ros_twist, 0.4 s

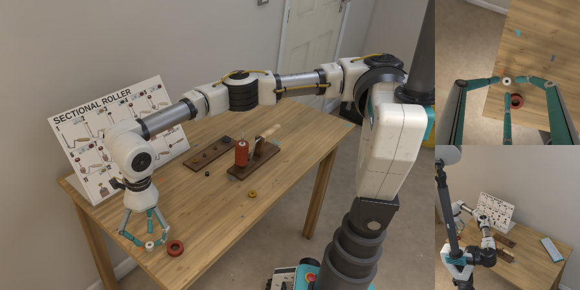R 576 243 822, 0 0 -100, -63 -77 0, 40, tips 0 -27 199, 22 13 199, -23 13 199. Base. Camera 240 731 1555, 23 -77 -59, -96 -29 1

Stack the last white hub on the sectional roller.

twist: {linear: {x: 0.000, y: 0.001, z: -0.049}, angular: {x: 0.01, y: 0.01, z: 0.00}}
gripper: {position: 0.040}
thumb: {thumb_x: 0.000, thumb_y: 0.000, thumb_z: 0.000}
index: {index_x: 0.000, index_y: 0.000, index_z: 0.000}
middle: {middle_x: 0.000, middle_y: 0.000, middle_z: 0.000}
cmd_vel: {linear: {x: 0.000, y: 0.000}, angular: {z: 0.000}}
